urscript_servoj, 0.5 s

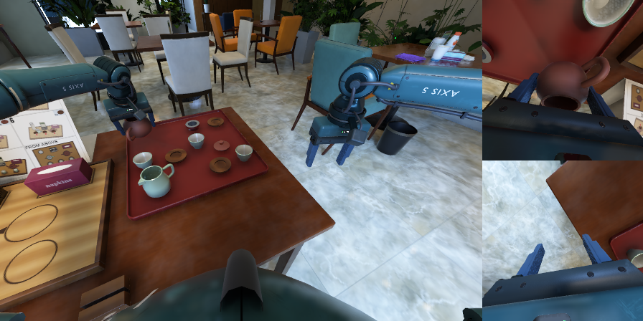R joints 108 48 -106 103 -78 86 -132, 459 -222 856, -1 0 -100, -7 100 0, 74. L joints 103 38 -112 62 -92 71 -122, 648 361 841, 30 19 -94, -55 84 0, 88. Torso joints 245. Base. Head 0 43. Camera 112 0 1178, 73 0 -68, 0 -100 0
servoj([1.8906, 0.8382, -1.8488, 1.7905, -1.3688, 1.4958, -2.2970]) # right
rq_move(83) # right
servoj([1.7952, 0.6693, -1.9602, 1.0775, -1.6013, 1.2324, -2.1351]) # left
rq_move(50) # left
set_torso([0.245])
set_base([0.000, 0.000, 0.0000])
set_head([0.0017, 0.7488])

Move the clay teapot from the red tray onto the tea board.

servoj([1.8910, 0.8387, -1.8489, 1.7919, -1.3694, 1.4958, -2.2961]) # right
servoj([1.9271, 0.7977, -1.9981, 1.2962, -1.6449, 1.4237, -1.7089]) # left
rq_move(70) # left
set_base([0.000, 0.000, -0.0002])
set_head([-0.0013, 0.7467])
